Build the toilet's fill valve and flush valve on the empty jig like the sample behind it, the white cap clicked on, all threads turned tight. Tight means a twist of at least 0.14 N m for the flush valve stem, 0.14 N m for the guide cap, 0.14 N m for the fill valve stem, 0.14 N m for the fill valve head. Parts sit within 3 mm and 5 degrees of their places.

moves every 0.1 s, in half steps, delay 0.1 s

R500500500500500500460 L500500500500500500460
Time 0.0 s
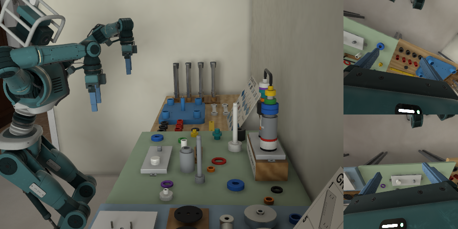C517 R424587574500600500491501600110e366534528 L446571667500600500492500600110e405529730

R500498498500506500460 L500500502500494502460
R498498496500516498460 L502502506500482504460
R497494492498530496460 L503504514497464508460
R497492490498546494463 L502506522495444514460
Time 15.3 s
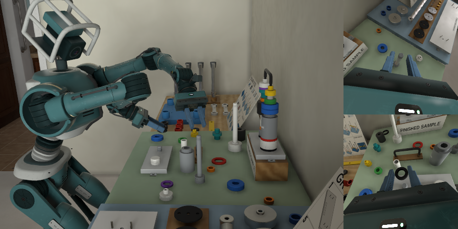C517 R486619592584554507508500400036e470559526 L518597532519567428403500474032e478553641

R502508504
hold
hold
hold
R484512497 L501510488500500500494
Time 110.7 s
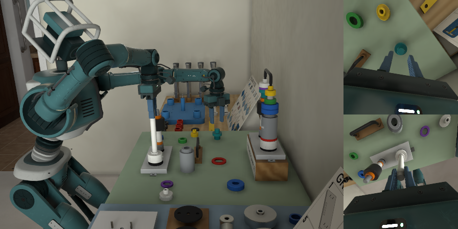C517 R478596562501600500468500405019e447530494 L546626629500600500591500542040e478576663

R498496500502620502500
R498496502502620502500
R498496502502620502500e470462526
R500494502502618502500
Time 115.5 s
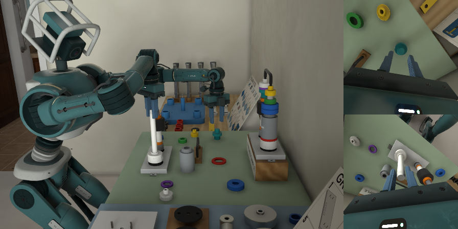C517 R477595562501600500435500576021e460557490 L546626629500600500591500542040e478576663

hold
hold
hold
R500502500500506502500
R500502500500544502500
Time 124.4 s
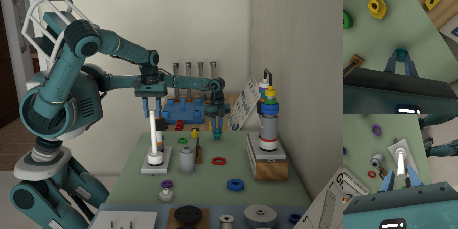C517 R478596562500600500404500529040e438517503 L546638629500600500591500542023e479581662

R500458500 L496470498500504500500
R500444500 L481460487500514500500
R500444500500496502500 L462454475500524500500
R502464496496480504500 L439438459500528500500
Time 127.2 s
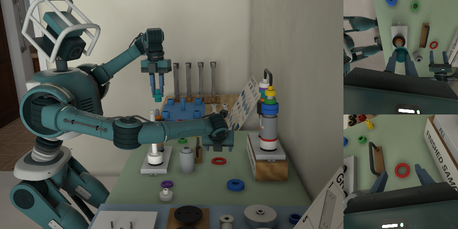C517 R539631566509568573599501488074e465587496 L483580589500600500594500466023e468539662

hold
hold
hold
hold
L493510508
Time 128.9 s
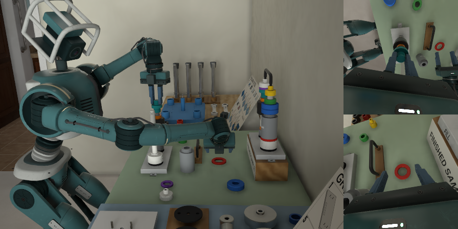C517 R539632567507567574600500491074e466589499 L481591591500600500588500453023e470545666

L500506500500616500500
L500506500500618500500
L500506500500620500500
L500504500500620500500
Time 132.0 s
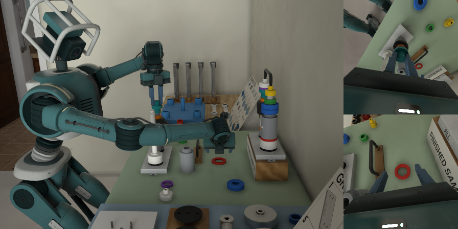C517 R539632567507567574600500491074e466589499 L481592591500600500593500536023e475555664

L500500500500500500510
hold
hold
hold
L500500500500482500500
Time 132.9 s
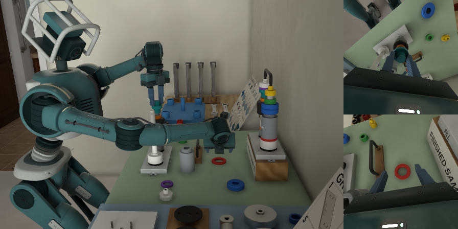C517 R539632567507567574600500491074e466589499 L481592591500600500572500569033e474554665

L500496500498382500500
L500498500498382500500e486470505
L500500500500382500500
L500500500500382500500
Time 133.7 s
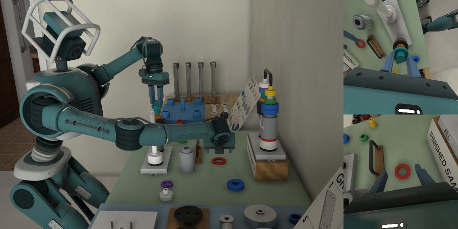C517 R539632567507567574600500491074e466589499 L481592591500600500427500568033e469542666

L500500500500382500500
L500500498500382500500e480468497
L498500500500382500500
L500500500500382500500
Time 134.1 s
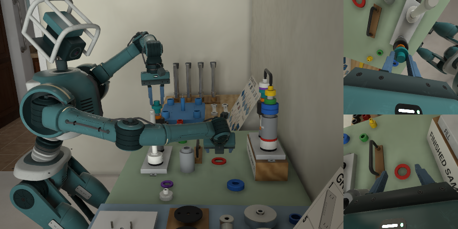C517 R539632567507567574600500491074e466589499 L481592591500600500403500477033e465536665

L500500500500384500500e479466492
L500500500500382500500
L500498500500382500500
L500500498498382500500e473464488
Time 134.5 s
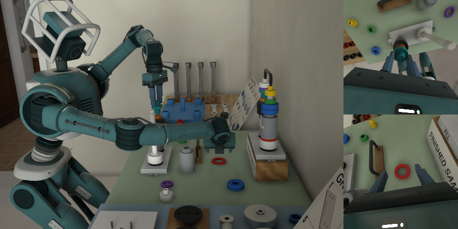C517 R539632566507567574600500491074e466589499 L481592591500600500454501411033e461529664

L500500498500382500500
L498500500500384502500
L500500500500384502500e467466480
L500500500500382500500
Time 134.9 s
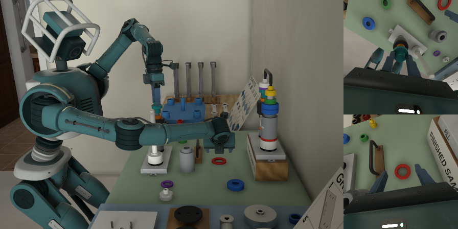C517 R539632567507567574600500491074e466589499 L481592591500600500528500404033e455521660

L500498500500382500500e470470478
L500500500500400500500e485486489
L500500500500446500500
L500500500500484500482
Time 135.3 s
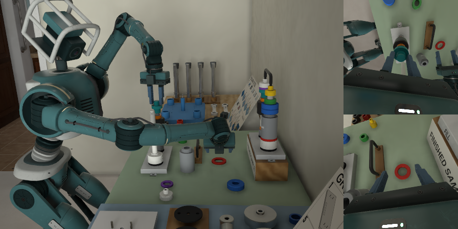C517 R539632567507567574600500491074e466589499 L481592591500600500594500466033e449515656

hold
hold
hold
hold
hold
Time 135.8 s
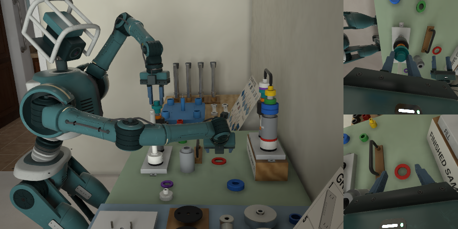C517 R539632567507567574600500491074e466589499 L481592591500600500596499473033e449515656

hold
hold
hold
hold
L500500500500518500500
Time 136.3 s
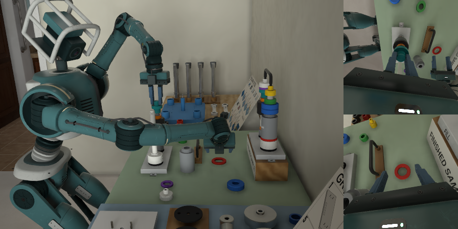C517 R539632567507567574600500491074e466589499 L481592591500600500596500472023e449515656

L500500502500564500500
L500500502500602500500
L500500500500616500500
L500500500500618498500
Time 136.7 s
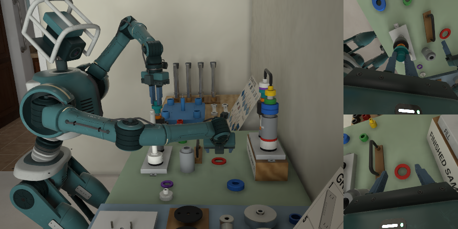C517 R539632567507567574600500491074e466589499 L481592591500600500570500428023e453519659

L502500500500620498500
L502502500500618498500e525532514
L502502500500618498500
L502502498498620498500
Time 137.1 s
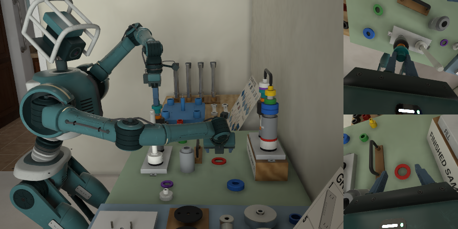C517 R539632567507567574600500491074e466589499 L481592591500600500490500401023e459527663

L502502498498620500500e523532510
L502502498498620500500
L502502496498620498500
L502502496498620500500
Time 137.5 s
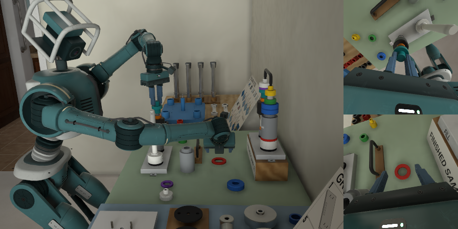C517 R539632567507567574600500491074e466589499 L481592592500600500416500445023e464534665

L502502496498618500500e516528501
L500502496498620498500
L500502496498622500500
L500502496500620500500
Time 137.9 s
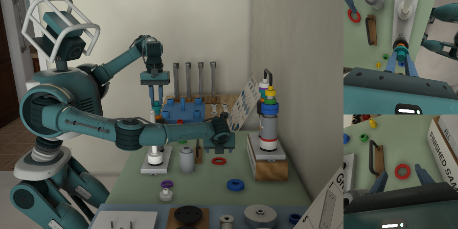C517 R539632567507567574600500491074e466589499 L481592592500600500404500529023e468541666

L498502496500620500500e512524501
L498502496498620500500
L498502498500620500500
L498502498500620500500
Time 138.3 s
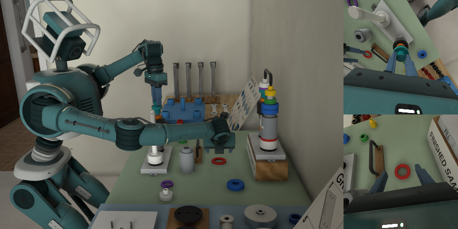C517 R539632567507567574600500491074e466589499 L481592591500600500461500592023e471547666

L496502498500620500500e510524497
L496502500500622500500
L498502500500620500500
L498502500500620500500e508522497
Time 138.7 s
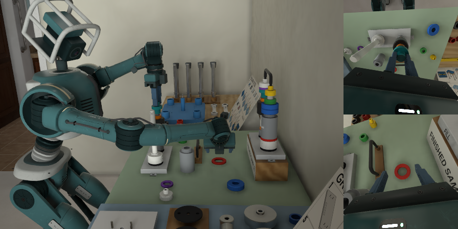C517 R540632566507567574600500491074e466589499 L481592591500600500547500589023e474553665

L498502502500620500500
L498502502500602500500
L498502502502558500500
hold
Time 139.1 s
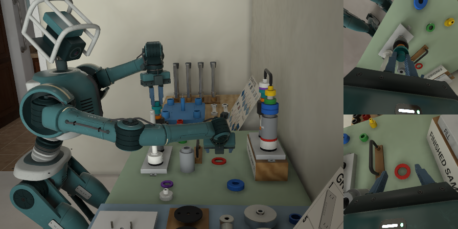C517 R539632566507567574600500491074e466589499 L481592591500600500595500531023e475557664

hold
L500502502500500500510
hold
hold
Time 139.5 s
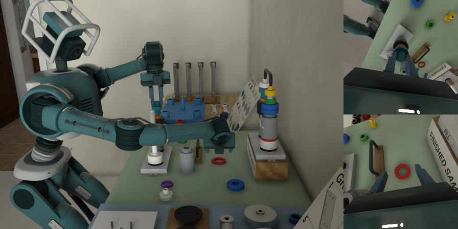C517 R539632567507567574600500491074e466589499 L481592591500600499596500527029e476558664

hold
L498500500502496500500
L500500500500460500500
L500500500500414500500e492476505
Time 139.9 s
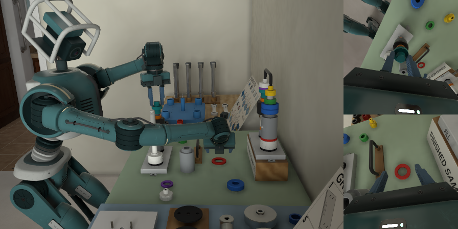C517 R539632567507567574600500491074e466589499 L481592591500600500595500531033e476558664

L500500500500386500500
L500498500500380500500
L500500500498380500500
L500500500500380500500e490476505
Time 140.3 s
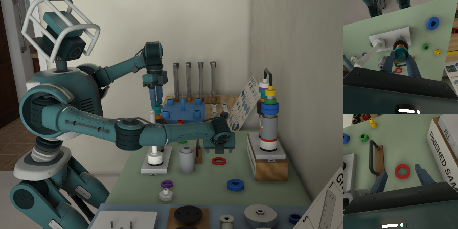C517 R539632567507567574600500491074e466589499 L481592591500600500543500590033e474553665

L500500500500380502500
L500498500498382502500
L500500500498380500500e488472505
L500500500500380500500
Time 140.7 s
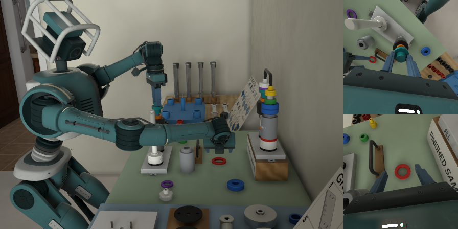C517 R539632567507567574600500491074e466589499 L481592591500600500458500591033e472549666

L500500500500380500500
L500500500500380500500e484470499
L500500500500380500500
L498498498500382500500
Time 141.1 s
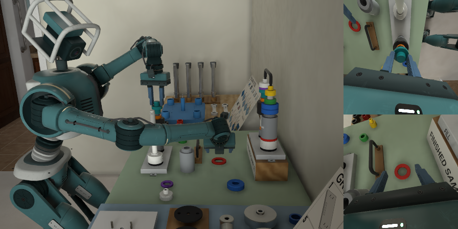C517 R539632567507567574600500491074e466589499 L481592591500600500406500535033e469542666

L500498500500382500500e482468499
L500500500500380500500
L500500500498382500500
L500500500498380500500e478466494
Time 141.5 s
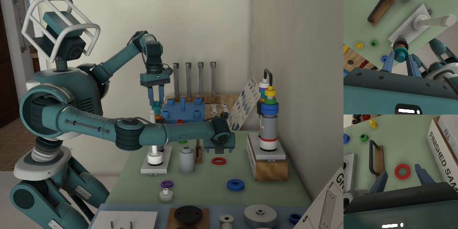C517 R539632567507567574600500491074e466589499 L481592591500600500419501441033e465536665

L500500500500380502500
L498500498500380502500
L500500500500382500500e473466488
L500498500500382500500
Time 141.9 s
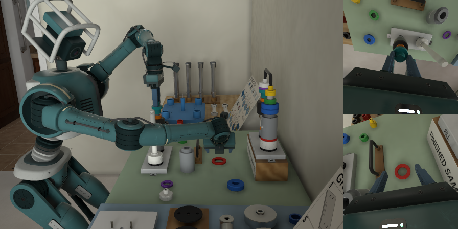C517 R539632566507567574600500491074e466589499 L481592591500600500494500400033e461529664

L498498500500382500500
L500500500500382502500e469462482
L500500500500380502500
L500500498500384500500
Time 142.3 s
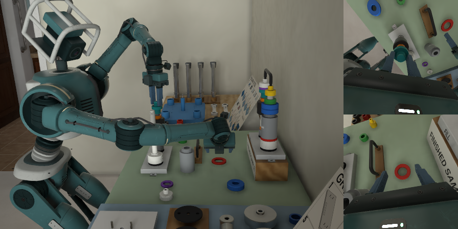C517 R539632567507567574600500491074e466589499 L481592591500600500565500424033e455521660

L500500500500420500500
L500500500500466500482
hold
hold
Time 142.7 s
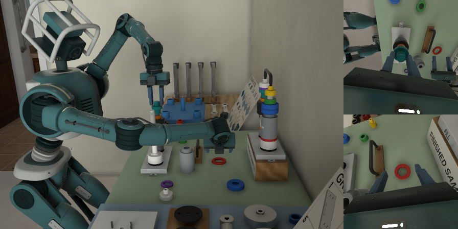C517 R539632567507567574600500491074e466589499 L481592591500600500596499473028e450516657

hold
hold
hold
L500500500500504500500
L500500500500540500500
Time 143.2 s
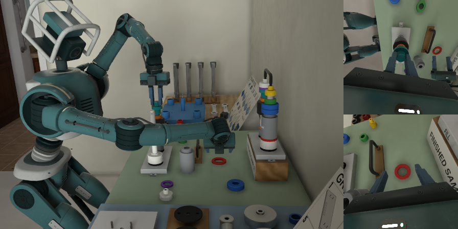C517 R539632567507567574600500491074e466589499 L481592591500600500596500472023e450516657

L500500500500586500500
L500500502500612500500
L500500500500618500500
L500500500500618498500e527532516
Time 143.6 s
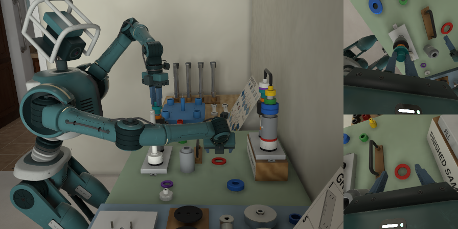C517 R539632567507567574600500491074e466589499 L481592591500600500561500421023e455521660

L502500500500620498500
L502500500500620498500
L502500500498620500500
L502500498498620500500e521532510
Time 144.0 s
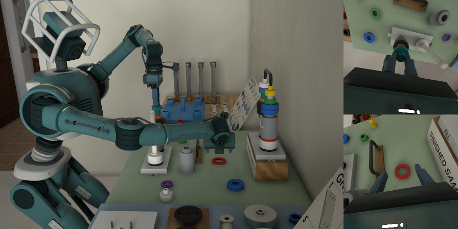C517 R539632567507567574600500491074e466589499 L481592591500600501478500403023e461529664

L502500498498618498500
L502500498498618498500
L502500496498620500500
L502500496500620500500e516526501
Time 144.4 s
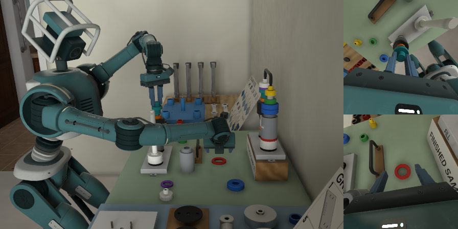C517 R539632567507567574600500491074e466589499 L481592591500600500416500445023e465536666

L500500496498620500500
L500502496498620500500
L500502496498620500500
L498502496498620500500e512524499
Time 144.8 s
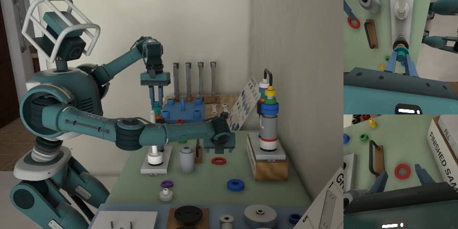C517 R539632567507567574600500491074e466589499 L481593591500600501408500540023e469543666

L498502496498620500500
L498502498500620500500
L498502498500620500500
L498502498500620500500e510524497
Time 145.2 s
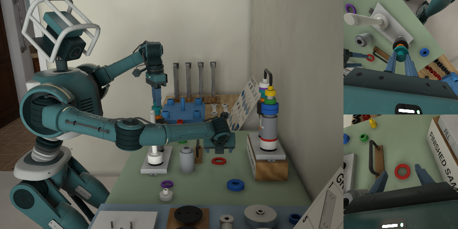C517 R539632567507567574600500491074e466589499 L481593591500600500472500596023e472548666

L498502498500620500500
L498502500500620500500
L498502500500620500500
L498502500500620500500e508522497
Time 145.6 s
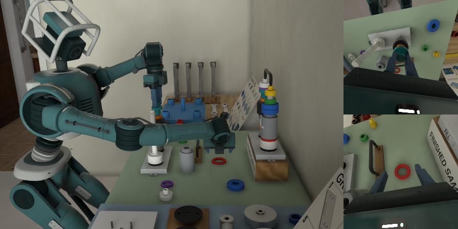C517 R539632567507567574600500491074e466589499 L481593591500600500557500582023e474554665

L498502502500618500500
L498502502500580500500
L500502502500532500500
L500502502500508500500
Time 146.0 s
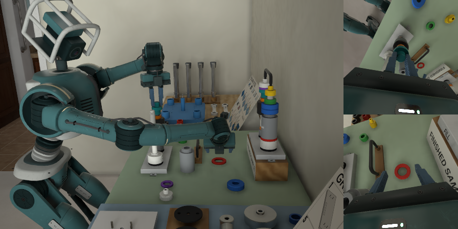C517 R539632566507567574600500491074e466589499 L481593591500600500596500529023e476558664

hold
hold
L500500500500500500500
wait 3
R500500500500500500494 L500500502500500500510
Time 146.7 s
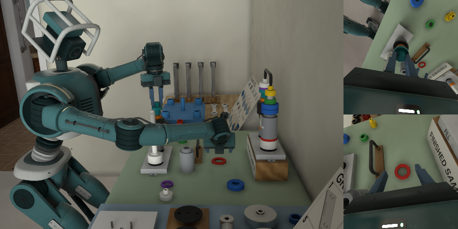C517 R539632567507567574600500491074e466589499 L481593591500600500596500526023e476559664

hold
hold
hold
L500500498500498500500
R502504506 L500500500500468500500
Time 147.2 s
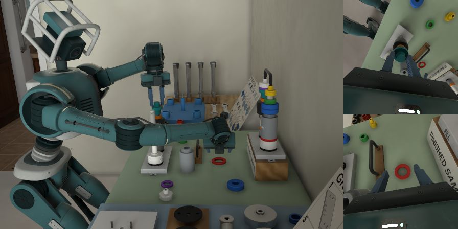C517 R539632567507567574600500491068e466589499 L481593591500600500596500526033e476559664

R501512516 L500500500500422500500
R500528524 L500500502500392500500
R500546522 L500502502500384500500e492476505
R501550516 L500500500500384500500
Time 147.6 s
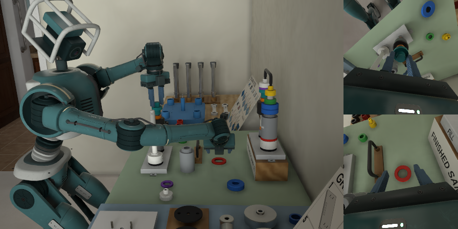C517 R540635570507567574600500491068e466590501 L481593591500600500573500568033e475557664

R502540506500500500497 L500500500500384500500
R500524502 L500500500498382502500e490476505
R500510500500500500496 L500500500498384500500
L500498500500382500500
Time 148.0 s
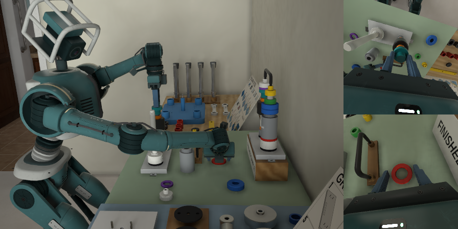C517 R540643572506566574600500491065e466595505 L481593591500600500497500600033e473551665

R500500498500500500493 L498500500500382500500e488474501
L500500500500382500500
L500500500498384500500
L500500498498414500500e490478501
